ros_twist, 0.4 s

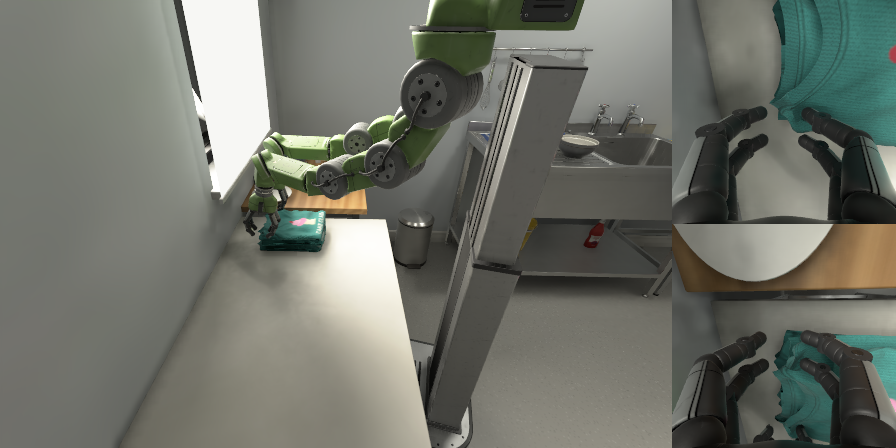R 650 -184 80, 16 4 -99, -95 -25 -16, 37, tips 18 -27 146, 18 27 146, -18 27 146, -18 -27 146. L 607 -13 80, 16 4 -99, -95 -25 -16, 37, tips 19 27 147, 18 -27 147, -18 -26 147, -18 26 147. Base. Camera 97 839 711, 23 -82 -53, -96 -27 1

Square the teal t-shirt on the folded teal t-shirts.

right_twist: {linear: {x: 0.000, y: -0.001, z: 0.019}, angular: {x: 0.00, y: -0.01, z: 0.00}}
right_gripper: {position: 0.038}
right_thumb: {thumb_x: 0.000, thumb_y: -0.003, thumb_z: 0.001}
right_index: {index_x: 0.000, index_y: 0.002, index_z: -0.001}
right_middle: {middle_x: 0.000, middle_y: 0.000, middle_z: 0.000}
right_ring: {ring_x: 0.000, ring_y: 0.000, ring_z: 0.000}
left_twist: {linear: {x: -0.001, y: 0.000, z: 0.018}, angular: {x: 0.00, y: -0.02, z: 0.00}}
left_gripper: {position: 0.038}
left_thumb: {thumb_x: 0.000, thumb_y: 0.000, thumb_z: 0.000}
left_index: {index_x: 0.000, index_y: 0.000, index_z: 0.000}
left_middle: {middle_x: 0.000, middle_y: 0.000, middle_z: 0.000}
left_ring: {ring_x: 0.000, ring_y: 0.003, ring_z: 0.000}
cmd_vel: {linear: {x: 0.000, y: 0.000}, angular: {z: 0.000}}
